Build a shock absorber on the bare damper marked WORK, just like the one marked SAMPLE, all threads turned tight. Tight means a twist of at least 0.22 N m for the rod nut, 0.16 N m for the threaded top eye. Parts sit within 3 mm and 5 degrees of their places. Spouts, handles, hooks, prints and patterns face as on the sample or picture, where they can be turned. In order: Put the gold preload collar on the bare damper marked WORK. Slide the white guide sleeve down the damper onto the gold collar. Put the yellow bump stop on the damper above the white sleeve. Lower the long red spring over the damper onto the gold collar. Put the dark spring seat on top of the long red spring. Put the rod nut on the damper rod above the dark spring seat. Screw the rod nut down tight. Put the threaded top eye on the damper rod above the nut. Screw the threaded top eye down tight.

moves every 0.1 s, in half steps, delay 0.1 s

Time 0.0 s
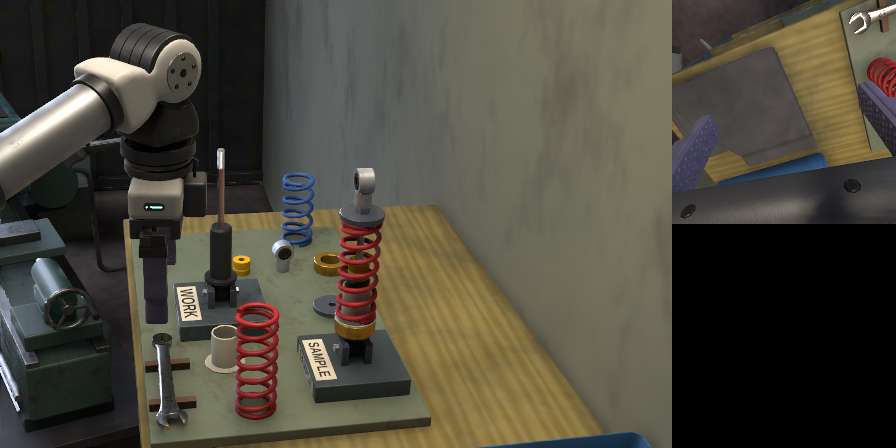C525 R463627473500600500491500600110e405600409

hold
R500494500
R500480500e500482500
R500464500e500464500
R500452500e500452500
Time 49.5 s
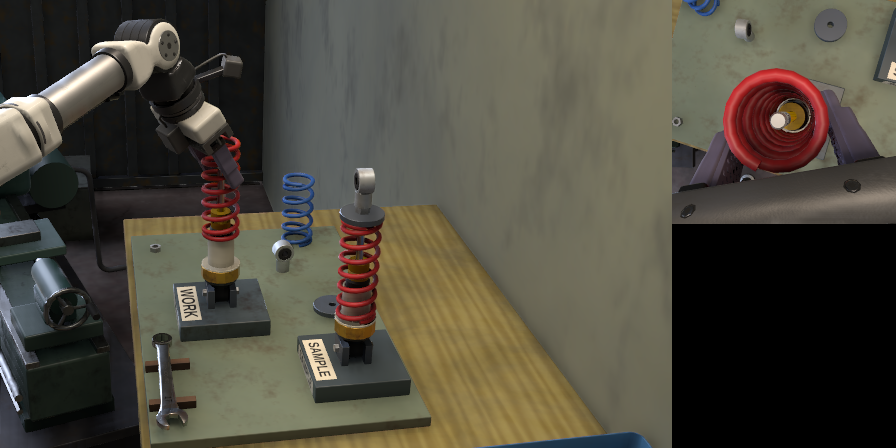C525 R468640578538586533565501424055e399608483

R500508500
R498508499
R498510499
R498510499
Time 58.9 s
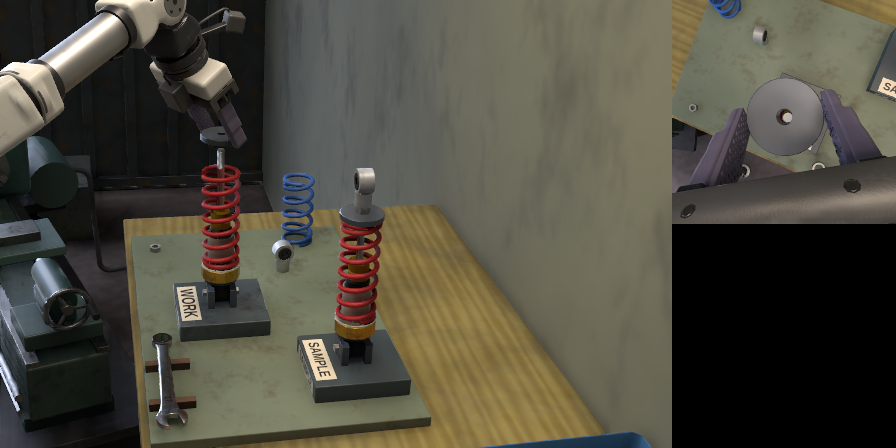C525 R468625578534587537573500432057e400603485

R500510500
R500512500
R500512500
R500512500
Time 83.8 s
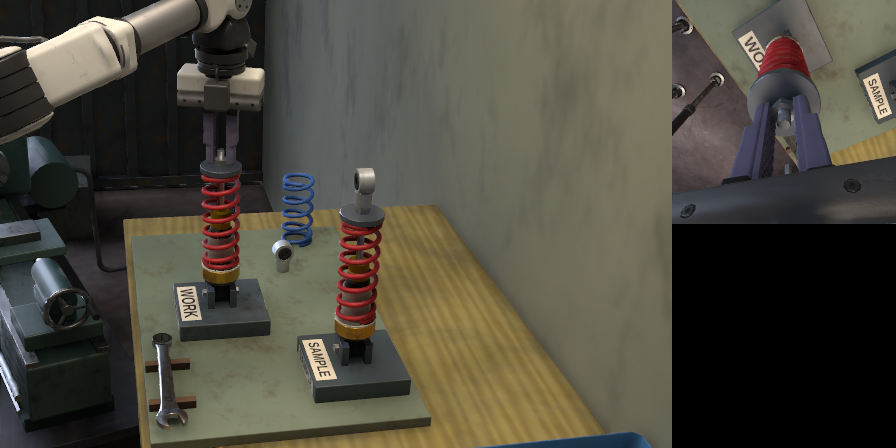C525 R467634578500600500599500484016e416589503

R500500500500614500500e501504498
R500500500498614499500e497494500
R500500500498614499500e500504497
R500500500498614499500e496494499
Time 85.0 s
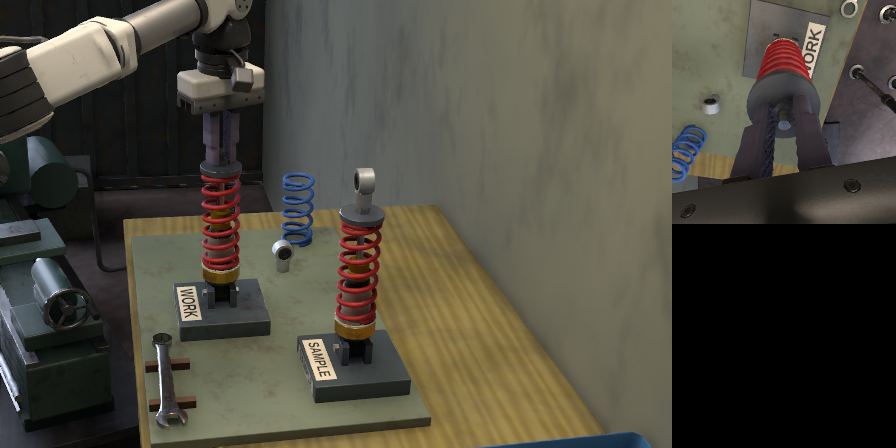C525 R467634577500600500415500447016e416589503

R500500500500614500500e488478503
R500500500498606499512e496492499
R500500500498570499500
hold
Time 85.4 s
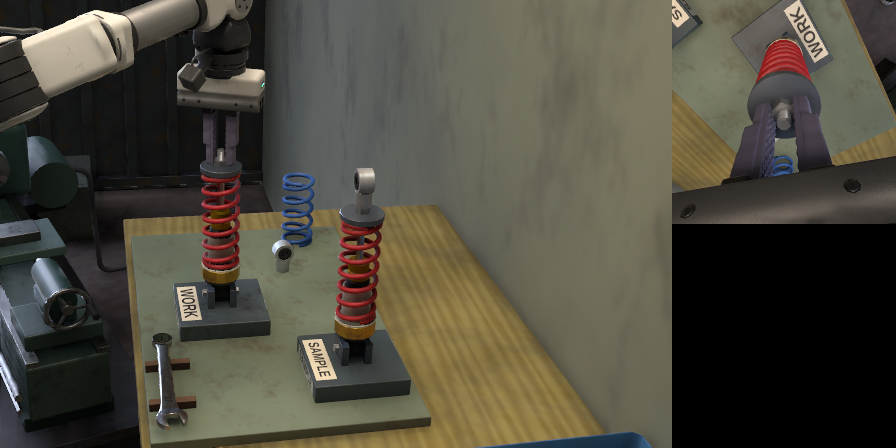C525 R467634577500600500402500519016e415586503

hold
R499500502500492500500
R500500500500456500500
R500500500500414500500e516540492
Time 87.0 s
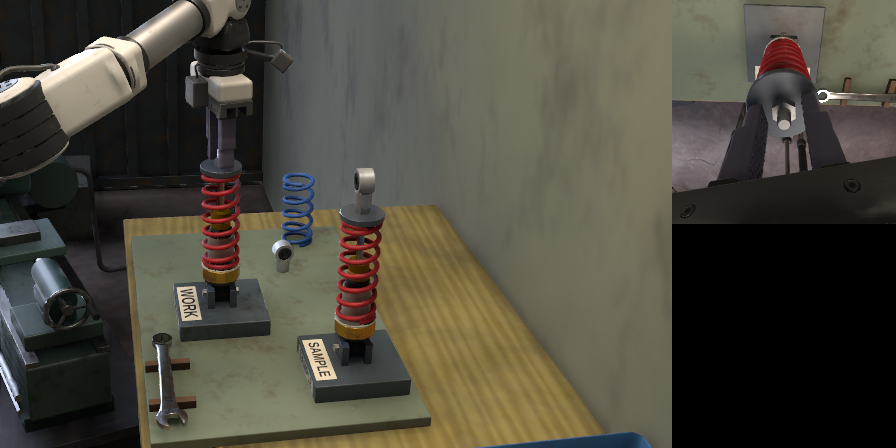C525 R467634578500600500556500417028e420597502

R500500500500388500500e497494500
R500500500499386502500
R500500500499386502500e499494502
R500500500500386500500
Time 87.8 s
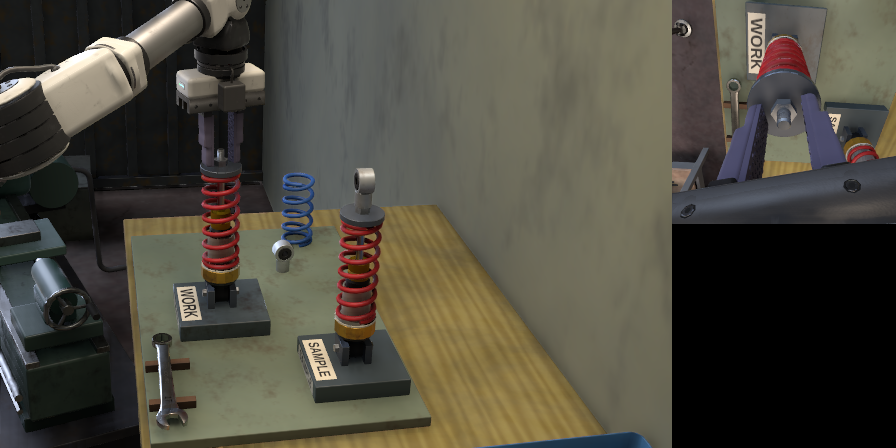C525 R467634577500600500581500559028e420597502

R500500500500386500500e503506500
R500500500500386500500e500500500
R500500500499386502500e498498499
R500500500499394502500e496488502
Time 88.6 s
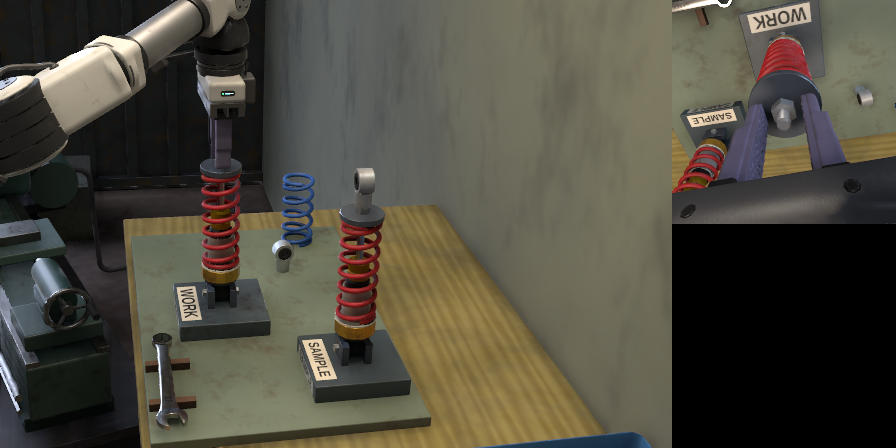C525 R467634577500600500473500596028e420597502

hold
hold
hold
hold
hold
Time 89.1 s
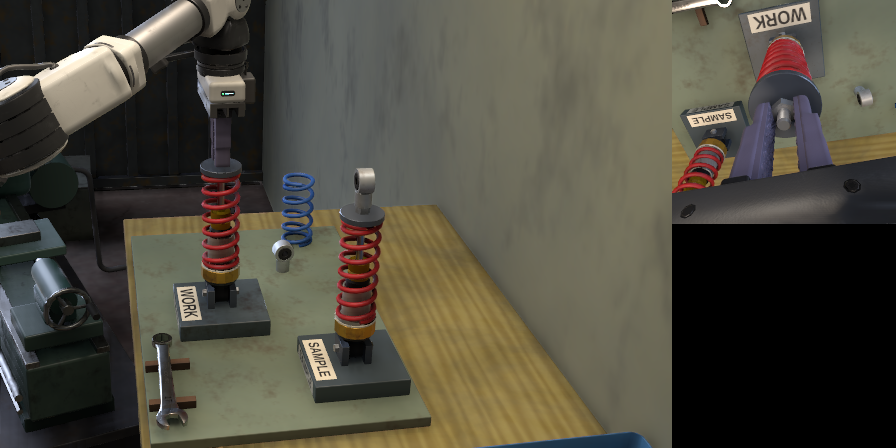C525 R467634577500600500473500596016e420597502

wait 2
R500500500500544500500
R500500500500588500500e483462502
R500500500500610500500
R500500500500612500500
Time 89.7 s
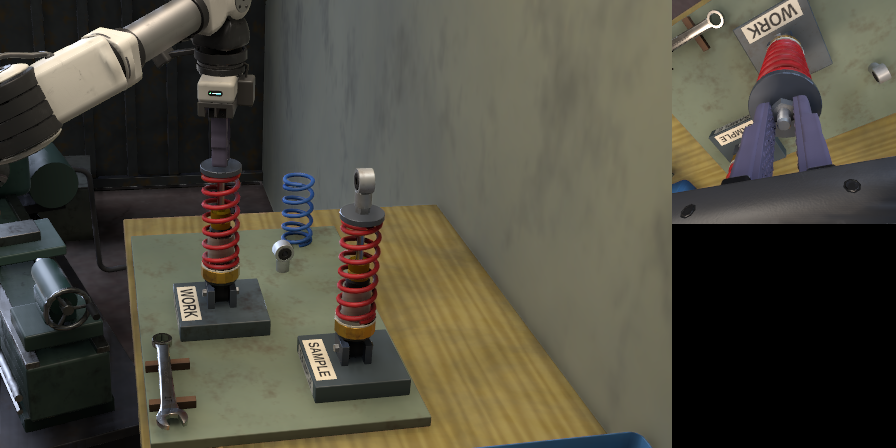C525 R467634577500600500511500599016e418593502

R500500500500612500500e493486502
R500500500500612500500e497498498
R500500500500610500500e503506500
R500500500498610499500e500498500
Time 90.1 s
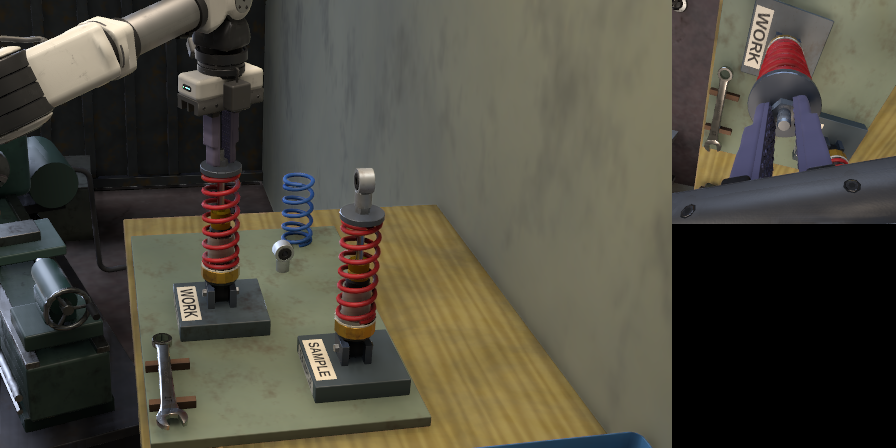C525 R467634578500600500579500562016e416589503

R500500500498612499500e501504498
R500500500498612499500e498496499
R500500500501612498500e498502499
R500500500501612498500e496496499
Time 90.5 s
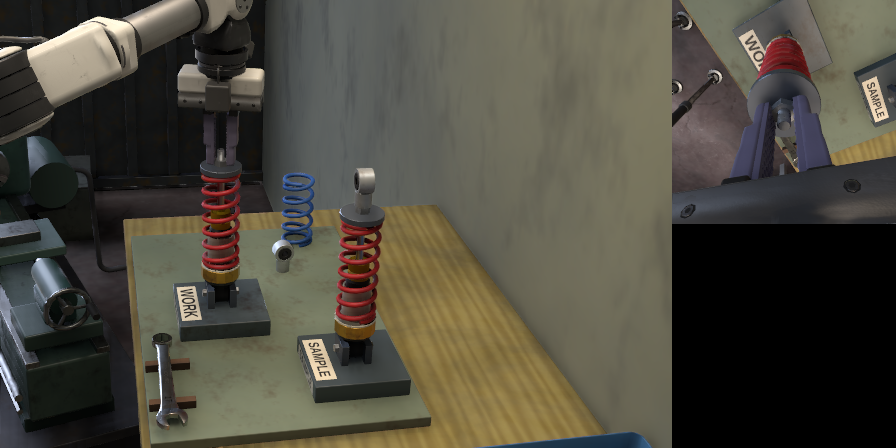C525 R467634578500600500599500488016e416589503

R498500499498612499500e500502500
R498500499498612499500e500498500
R498500499500612500500e503504500
R498500499500612500500e499496502
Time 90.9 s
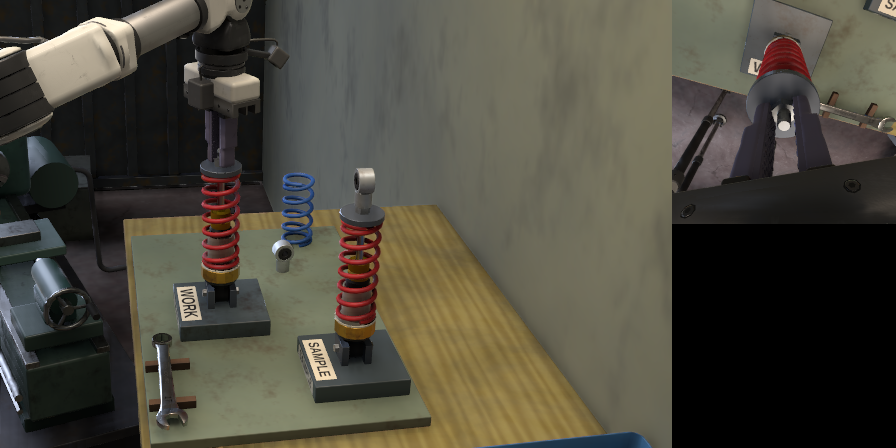C525 R467634578500600500569500427016e416589503

R500500500500610500500e500500500
R498500499498610499500e499496502
R498500499498612499500e501504498
R498500499500612500500e499498502
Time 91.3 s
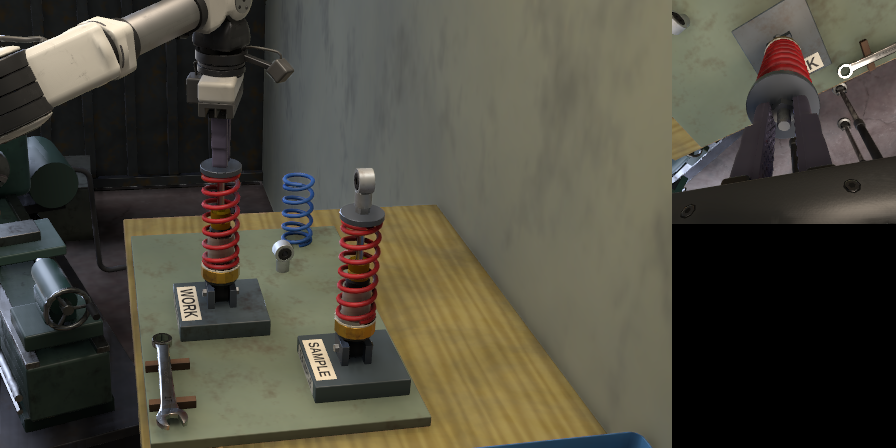C525 R467634577500600500487500401016e416589503

R499500502500612500500e502502501
R499500502500612500500e499496502
R499500502500612500500e501502498
R500500500500608500500
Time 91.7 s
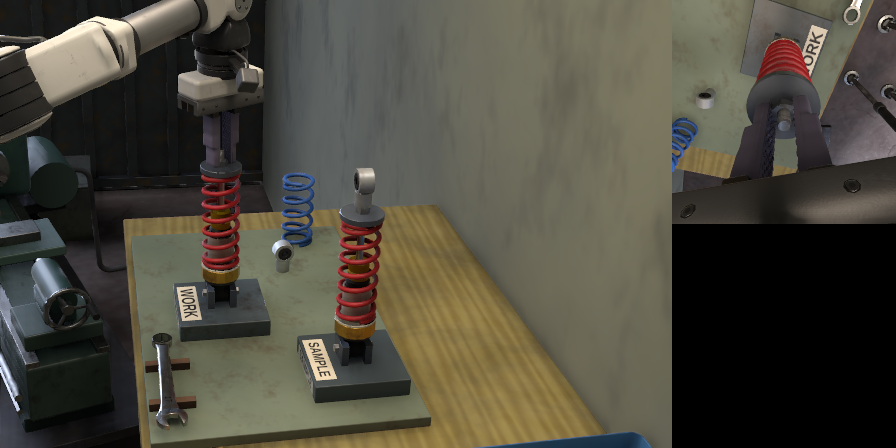C525 R467634577500600500420500439016e416589503

R500500500500594500500e498498499
R500500500500578500500e503506500
R499500502500560500500
R499500502500546500500
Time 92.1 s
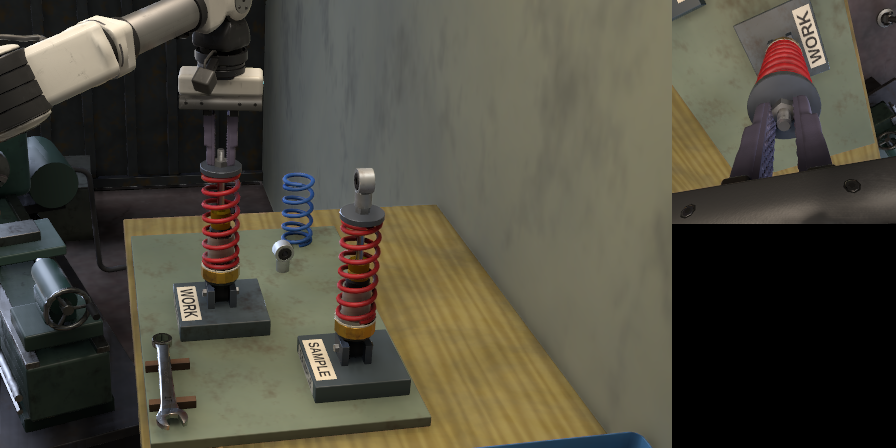C525 R467634577500600500400500497016e416588503

R499500502500532500500
R500500500500522500500
hold
hold
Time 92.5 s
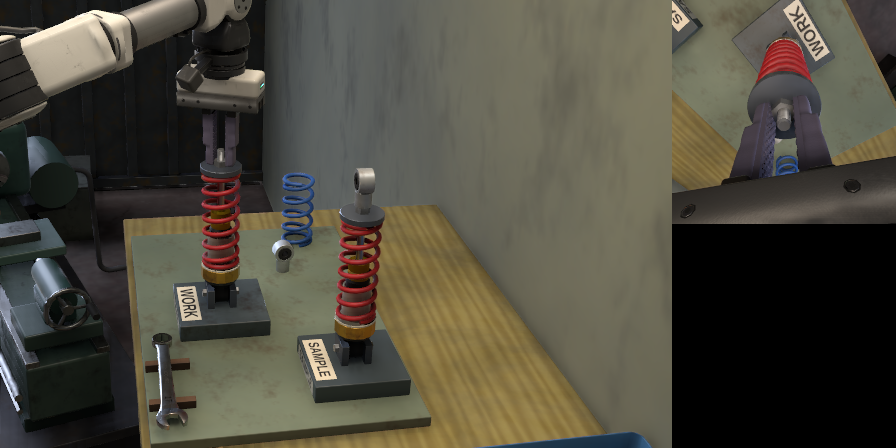C525 R467634577500600500401500517016e415586503

hold
R500500500500502500519
hold
hold
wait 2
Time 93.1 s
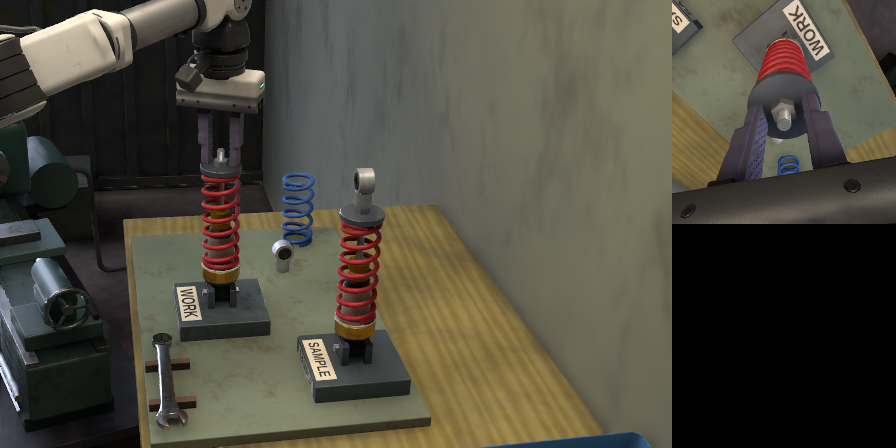C525 R467634577500600500402500518035e415586503

hold
R499492502500498500500
R500478503499490502500e506500505
R502468507497480500500
R506466512497470500500
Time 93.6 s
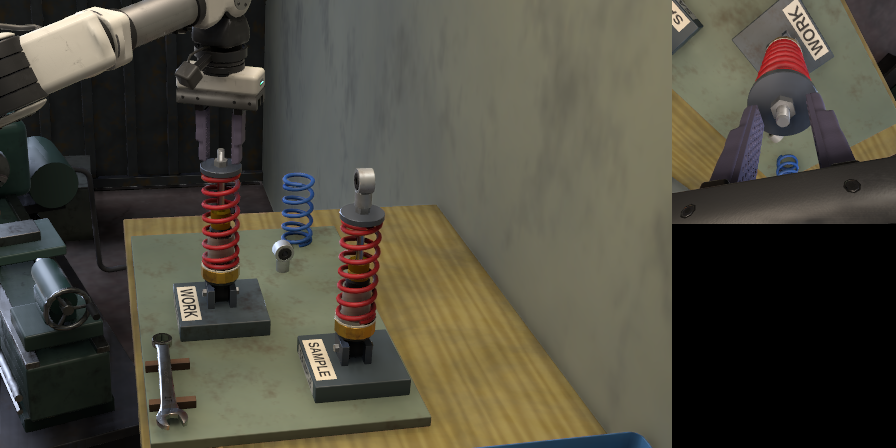C525 R467632578500600500401500515035e415585504

R509468517497464500505
R511474521500462500500
R510482523500462500500
R510488523500460500500
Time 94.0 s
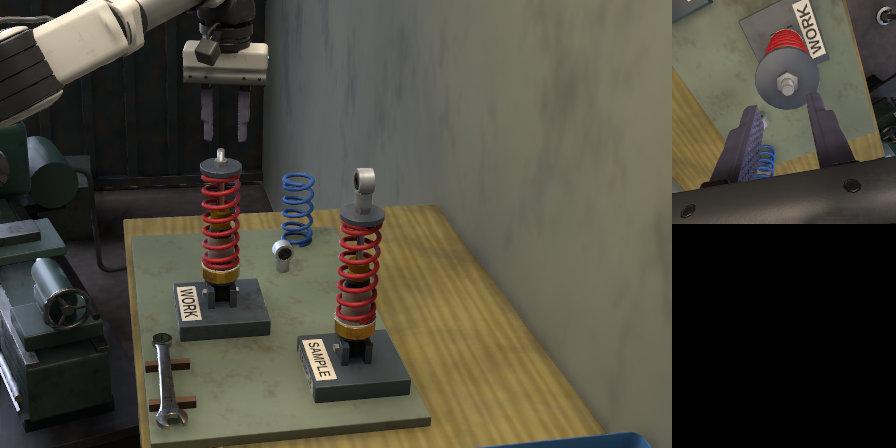C525 R468626581500600498400500492035e418585508

R510490526500460500500
R512494527500460500500
R513498528500462500500
R513502528500462500500
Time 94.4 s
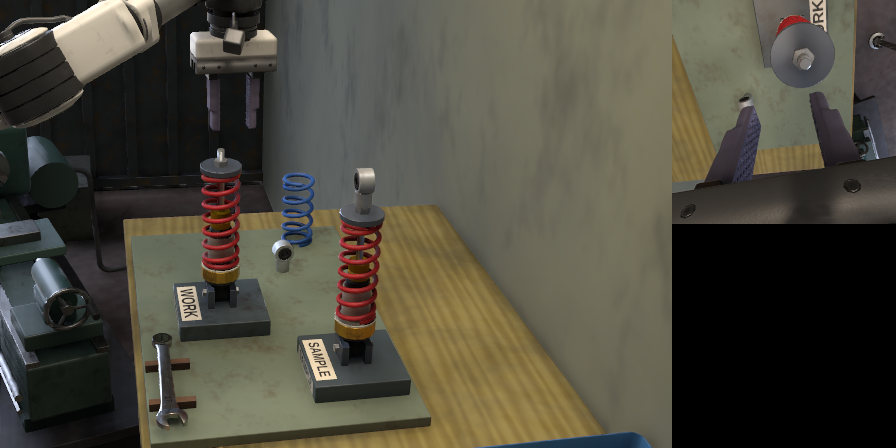C525 R470624586501600498407500464040e423586512

R515508529502460501500e529522525
R517512534502460501500e530524526
R522518537500460500500e531524532
R524526541500460500500
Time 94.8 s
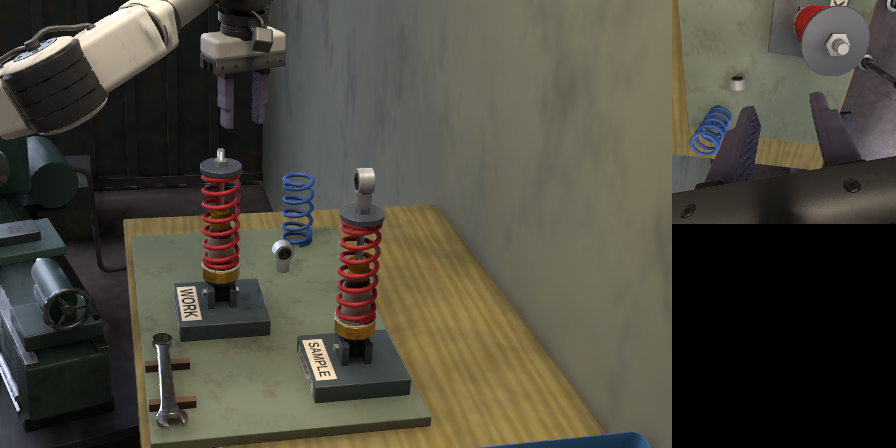C525 R473625592500600499420500439040e428590517

R527536544502462501500
R529544548502462501500
R532550550502460501500
R532558550502460501500
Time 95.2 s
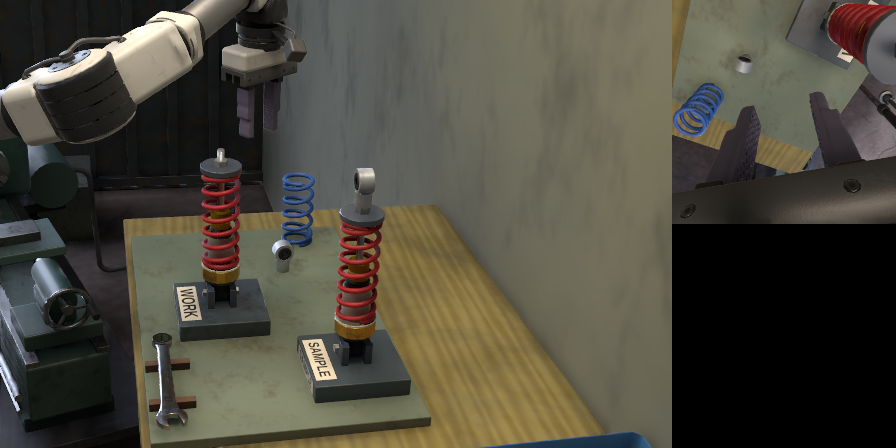C525 R479632601500600500440499420040e435595525

R530560546502460501500
R526558538500462500500
R521552532501462498500
R516548525501460498500
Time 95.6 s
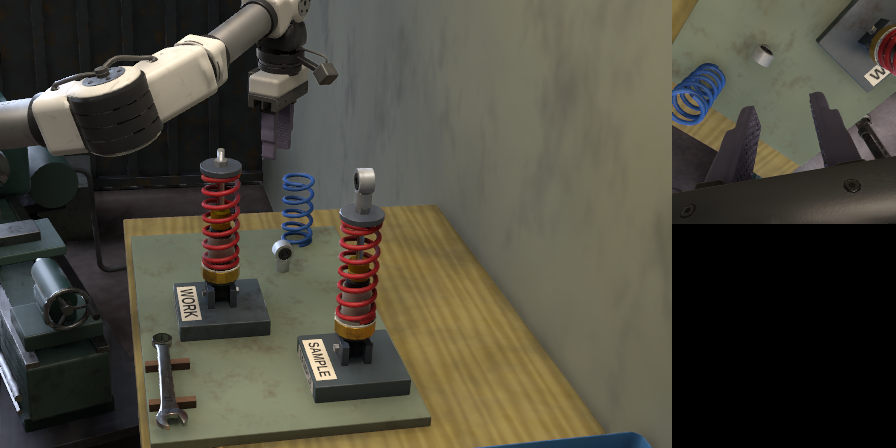C525 R485643611499600500465499406040e441602533

R512546520501460498500
R510544516500462500500
R509542512500462500500
R507540511500460500500
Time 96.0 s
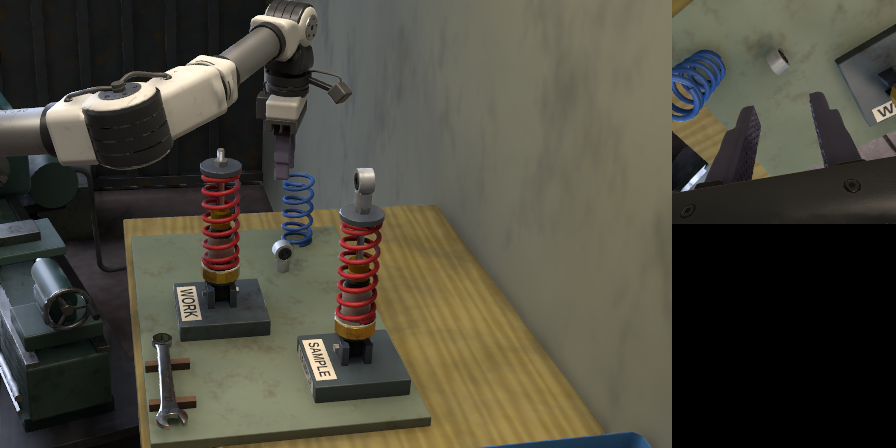C525 R488653615499600500493500400040e443608537

R505538506501460498500
R502536504501464498500
R502528501501470498500
R500520500500478500500
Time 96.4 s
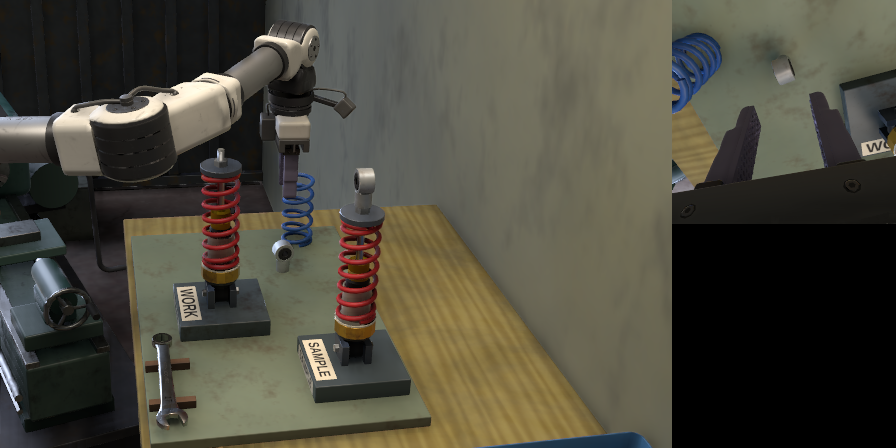C525 R489661617500600500520500402040e444613538

R500512500500488500500
hold
hold
hold
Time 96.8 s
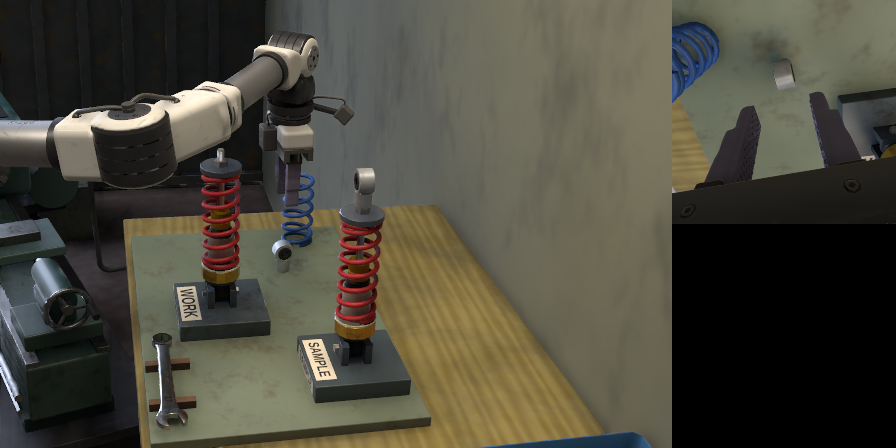C525 R489664617500600500531500405040e445614538

Re498488499
Re494458501
Re489432504
Re485424509
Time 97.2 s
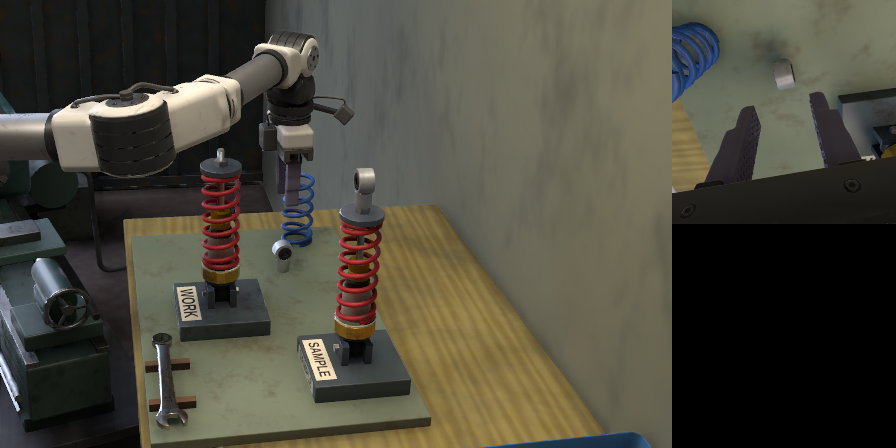C525 R489664617500600500530500405040e444611538

R500500500e485426513
Re482428516
Re481432521
R498500499e480436525
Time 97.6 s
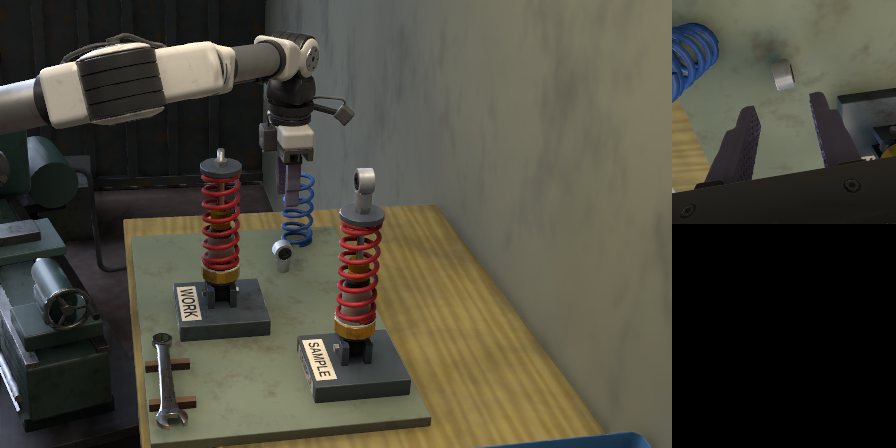C525 R489664617500600500530500405040e441596540

Re484450523
hold
hold
hold
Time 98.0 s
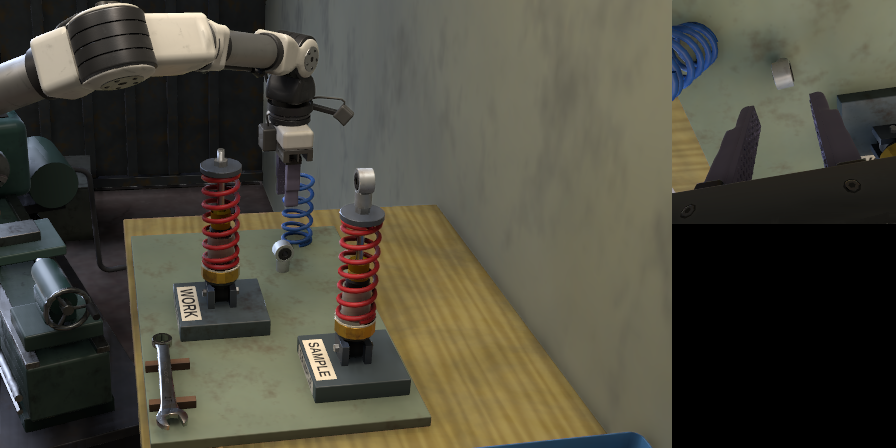C525 R489664617500600500530500405040e438586544

R500502500
R500516500500498500500e508518496
R499534502e516540490
R497550500e523560487
R497558500e518558486
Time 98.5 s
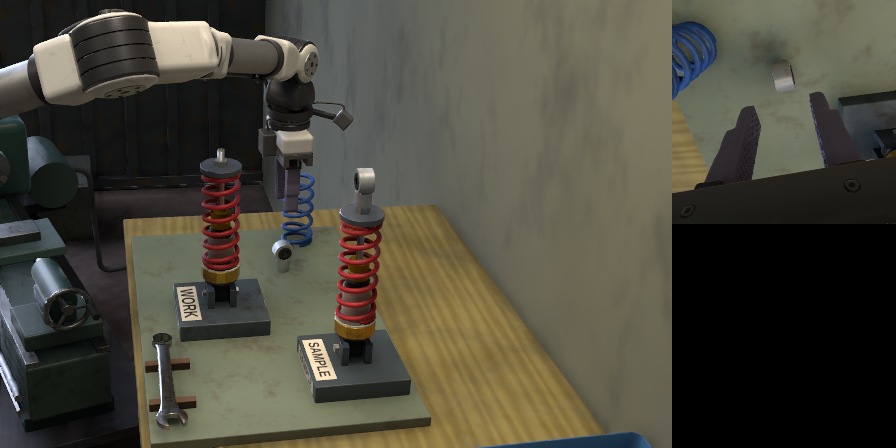C525 R489667617500600500531500405040e439590543

R498560499
R498560499
R497562500
R499560502500498500489
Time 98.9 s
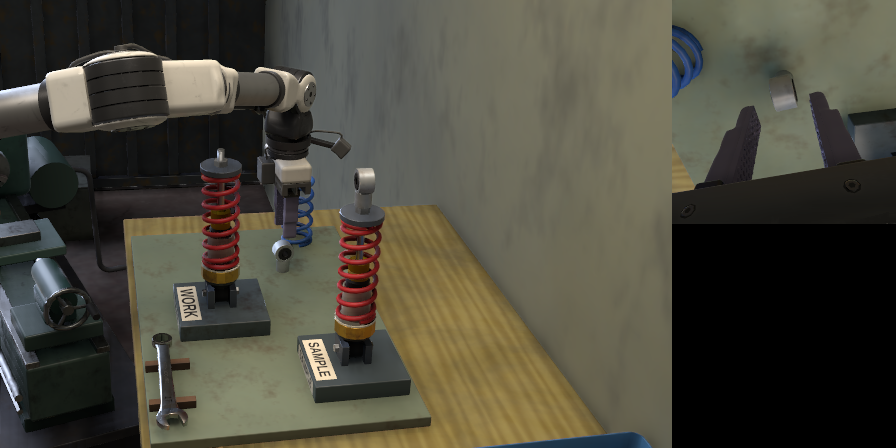C525 R489679617500600500531500405040e442599541

R499550502
R500534500
R498518499
hold
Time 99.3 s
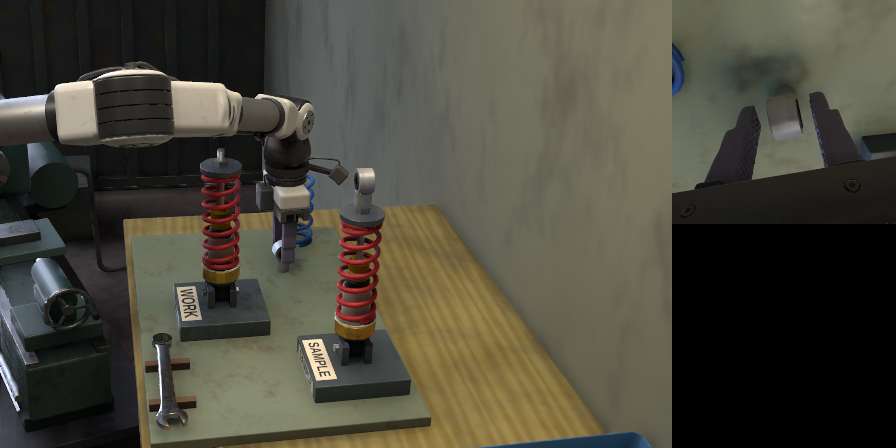C525 R488690617500600500532500405036e444604542

hold
R500500500500500500484
hold
hold
